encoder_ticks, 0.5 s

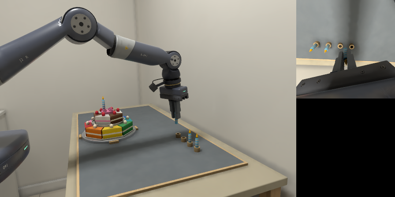R joints -17 70 35 2 68 -16, 705 206 120, 11 6 -99, -53 85 0, 11. Torso joints 548. Base. Camera 484 -577 348, 14 97 -19, 99 -15 -5
1853,2843,2444,2070,2826,1871,11,548,0,0,2048

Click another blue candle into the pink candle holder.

1741,2625,2758,2070,2732,1871,8,548,0,0,2048
